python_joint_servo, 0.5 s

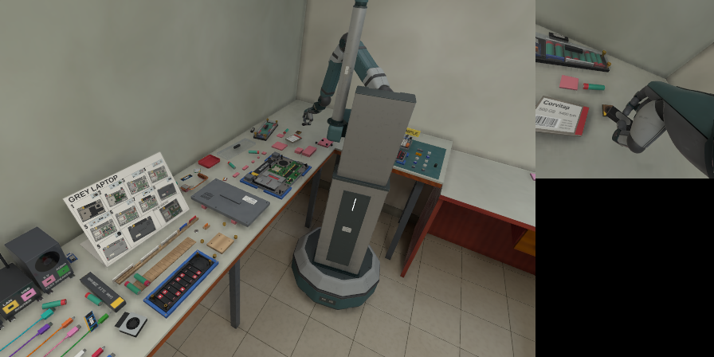R joints -47 51 116 -25 8, 399 392 895, -6 7 -100, 76 65 0, 5, tips 18 32 107, 18 60 108, 7 45 62. Torso joints 771. Base. Camera -1401 87 1737, 78 23 -58, 33 -94 5
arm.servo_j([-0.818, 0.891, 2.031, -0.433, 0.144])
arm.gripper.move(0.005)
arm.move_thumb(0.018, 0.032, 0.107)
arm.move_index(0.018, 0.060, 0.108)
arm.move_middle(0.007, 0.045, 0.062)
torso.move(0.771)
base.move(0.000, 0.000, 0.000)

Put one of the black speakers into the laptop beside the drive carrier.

arm.servo_j([-0.821, 0.882, 2.036, -0.428, 0.145])
arm.gripper.move(0.000)
arm.move_thumb(0.018, 0.035, 0.105)
arm.move_index(0.019, 0.055, 0.106)
base.move(-0.002, 0.000, 0.008)
